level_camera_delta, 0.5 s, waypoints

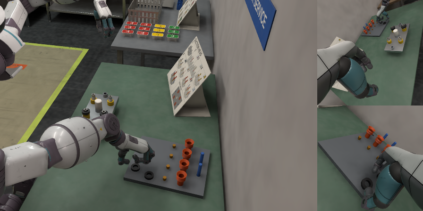R -36 935 868, 0 100 -1, 99 0 14, 29, tips 24 24 133, 25 92 135, 9 54 93. L -256 678 1570, 0 100 0, -62 0 78, 50, tips 21 -23 153, 30 -93 155, 6 -94 154. Base. Camera 981, 4 59 81, 100 -6 0

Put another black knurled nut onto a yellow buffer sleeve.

R500530498501499500501t500499500i500500500m500500500 L500500500500500500499t500500500i500500500m500500500 B500500500
